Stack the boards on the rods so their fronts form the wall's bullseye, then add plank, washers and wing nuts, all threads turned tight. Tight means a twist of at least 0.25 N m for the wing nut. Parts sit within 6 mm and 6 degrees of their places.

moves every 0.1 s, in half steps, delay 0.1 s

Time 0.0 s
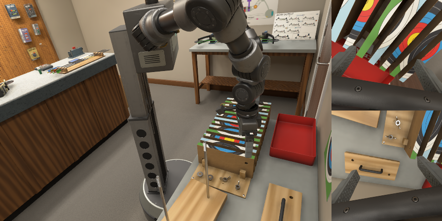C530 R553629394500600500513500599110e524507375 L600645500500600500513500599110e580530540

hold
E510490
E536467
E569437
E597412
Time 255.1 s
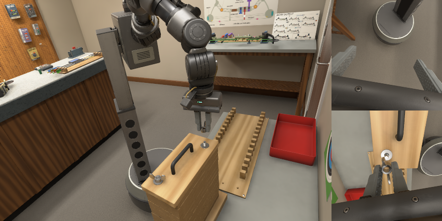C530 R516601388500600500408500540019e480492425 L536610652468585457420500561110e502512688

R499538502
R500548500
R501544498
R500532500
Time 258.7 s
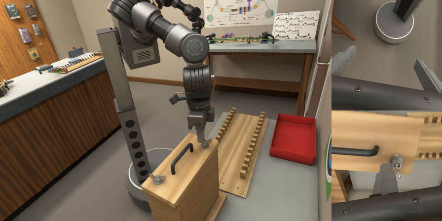C530 R511610385500600500531500595000e470505418 L536610652468585458420500561110e502512688

R501514548500482500500
R519508544500482500500
R537504532500482500500
R548502517503482499500
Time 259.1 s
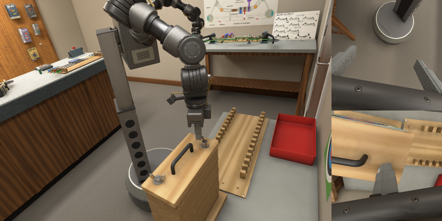C530 R514612392500600499519501598000e470505418 L536610652468585458420500561110e502512688

R549500494503482499500
R545500476501482498500
R527500458500482500500
R508502452500482500500
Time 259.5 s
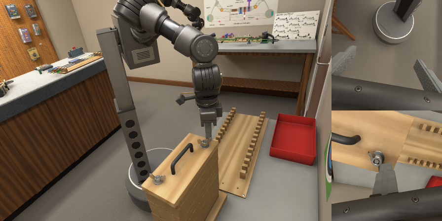C530 R521612389500600500507500600000e478507418 L536610652468585457420500561110e502512688

R485500453498482499500
R466500461498482499500
R453500481498482499500
R451500503500482500500
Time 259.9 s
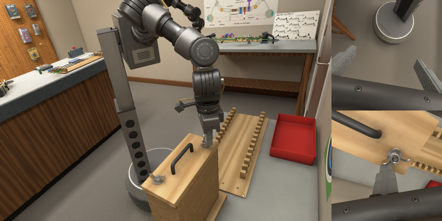C530 R517612382500600500494500600000e477507418 L536610652468585457420500560110e502512688

R453498524500482500500
R466498538500482500500
R489500546500482500500
R509500550502482501500
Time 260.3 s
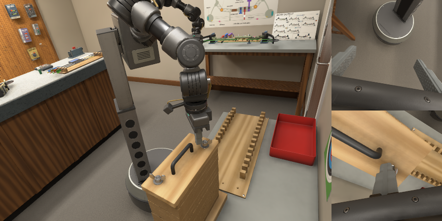C530 R510613387501600500483501599000e472503419 L536610652468585458420500561110e502512688

R533500540500482500500
R546500525500482500500
R551500503500482500500
R548500483500482500500
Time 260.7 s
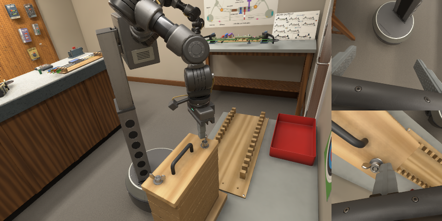C530 R517612393500600500469500595000e475503419 L536610652468585458420500561110e502512688

R533502464500482500500
R514500453500482500500
R493500451500482500500
R474500456500482500500
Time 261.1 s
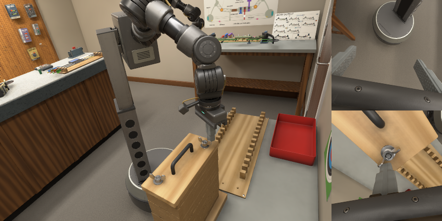C530 R522612386500600500459500591000e481505419 L536610653468585457420500560110e502512688

R459502475498482499500
R448500490498482499500
R449500513497482501500
R459498530499482502500
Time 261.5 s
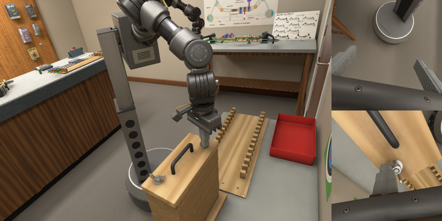C530 R514613382501600500448500585000e478504419 L536610652468585457420500560110e502512688

R478500545499482502500 L500500500
R501498553500482500500 L499500502
R525498546500482500500
R540500531502482501500
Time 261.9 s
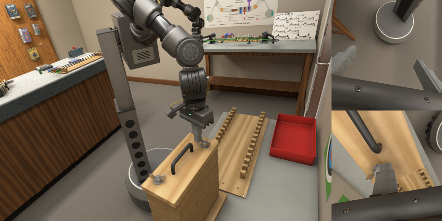C530 R511613390501600499438501578000e474500420 L536610652468585458420500561110e502512688

R549502511502482501500
R550502491502482501500
R539500471500482500500
R527500458501482498500
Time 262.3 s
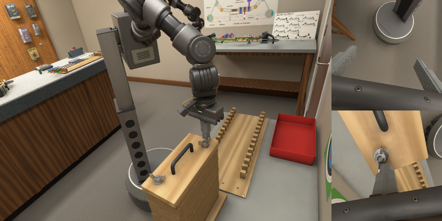C530 R520613391499600500427500568000e481502420 L536610652468585457420500561110e502511688

R503500452501482498500
R482502454500482500500
R463500468498482499500
R451500485498482499500
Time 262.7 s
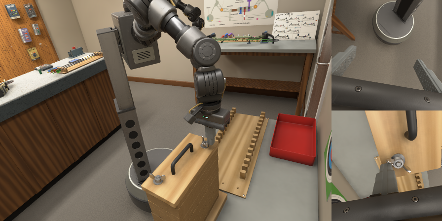C530 R520613383500600500420500560000e484503420 L536610653468585457420500560110e501511688

R449500506498482499500 L498500499
R455498523500484500500
R466498541499484502500 L500500500
R491498550500482500500
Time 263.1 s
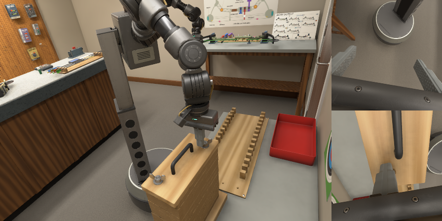C530 R511613386501600500413501549000e478499421 L536610652468585458420500561110e502512688

R515500547500480500500 L498500504
R534500539502482501500
R548502521502482501500
R552502501500482500500
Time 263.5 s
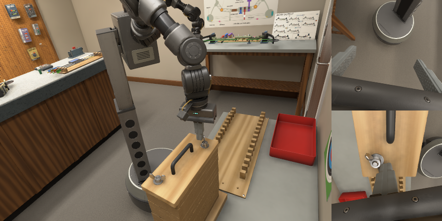C530 R514613393500600500408500538000e479497422 L536610652468585458420500561110e502512688

R544502478500482500500
R533500464501482498500
R512500452501482498500
R494498453500482500500
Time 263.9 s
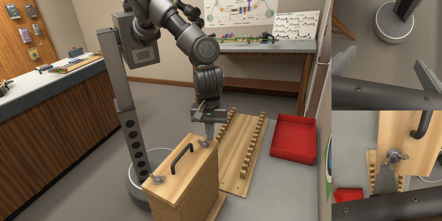C530 R522613387500600500403500525000e486501421 L536610653468585457420500560110e502512688

R490486467
R495476488498496499530 L499498497
R487476507
R472484521
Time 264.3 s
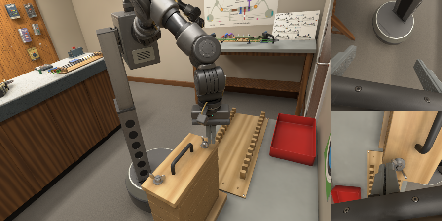C530 R520610384500600500402500520017e485499422 L536610652468585458420500560110e502512688

R471492523
R482496517
R493500510
hold
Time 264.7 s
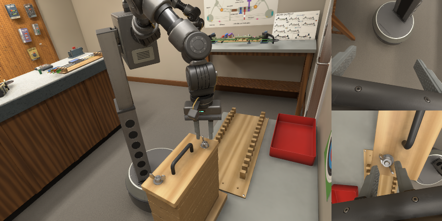C530 R516609388500600500402501520030e482497422 L536610653468585457420500561110e502512688

hold
hold
hold
hold
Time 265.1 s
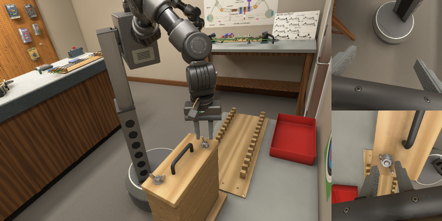C530 R516609388500600500402500520030e482496423 L536610652468585458420500561110e502512688

R500516500500502500500
R501532498500504500500
R500536500
R498528499500500500470
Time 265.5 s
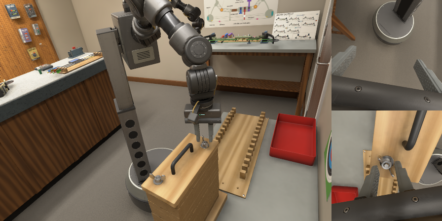C530 R516614388500600500402500521030e483500421 L536610652468585457420500561110e502512688

R498516499
hold
R499500502
R499500502500508500500
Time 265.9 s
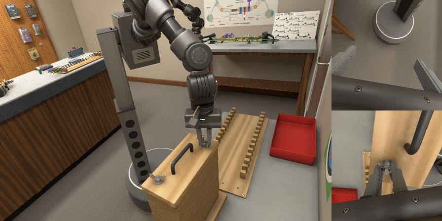C530 R516616387500600500402500521018e483501420 L536610652468585457420500561110e502512688

R499500502500538500500
R499500502500574500500
R499500502500602500500
R499500502500616500500
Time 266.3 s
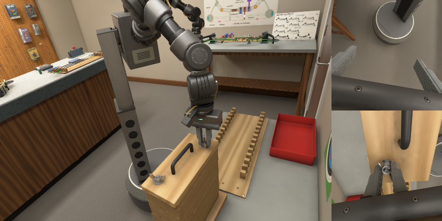C530 R516616387500600500420500561018e480503419 L536610652468585457420500561110e502512688

R499500502500622500500
R499500502500624500500
R499500502500622500500
R500500500500620500500
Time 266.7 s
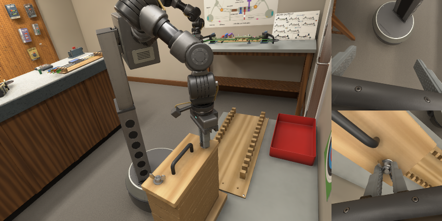C530 R516616387500600500482500598018e477506418 L536610652468585457420500561110e502512688

R500500500500618500500
R500500500500610500500
R500500500498592499500
R500500500498570499500
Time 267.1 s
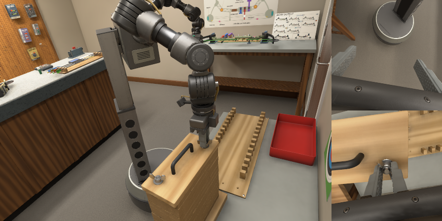C530 R516616388500600500556500583018e473511416 L536610652468585457420500561110e502512688

R500500500500540500500
hold
R500500500500506500500
hold
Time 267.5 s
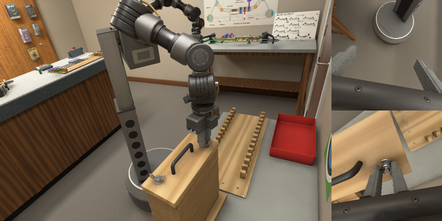C530 R516616388500600500574500567019e472513416 L536610652468585457420500561110e502512688

hold
hold
R500500500500512500500
R500500500500522500500
hold
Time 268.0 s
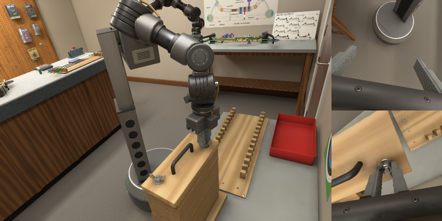C530 R516616387500600500578500563019e471513415 L536610652468585457420500561110e502512688

R499500502500512500500
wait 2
R500500500500504500511
R500496500500500500500
R500482500
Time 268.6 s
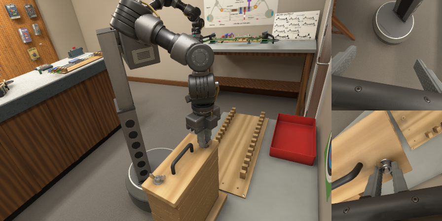C530 R516616387500600500579500562020e471513415 L536610652468585457420500561110e502512688

R500464500
R496450503
R488444509
R461454529500496500500
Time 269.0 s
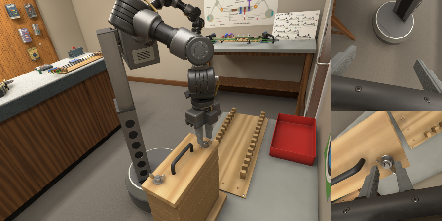C530 R516610387500600500579500561030e470510416 L536610652468585458420500561110e502512688

R435474549500492500500
R415492561500484500500
R408502564500480500540
R410506565500476500540
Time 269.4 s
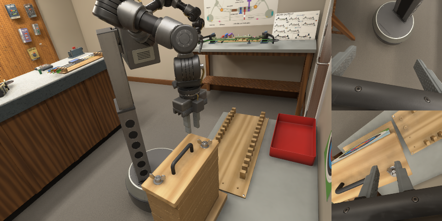C530 R505604396500600499575501566030e457503420 L536610652468585457420500561110e502512688

R411506568502476501540
R417506564502478501540
R424506556502482501534e428492532
R439504544502488501500
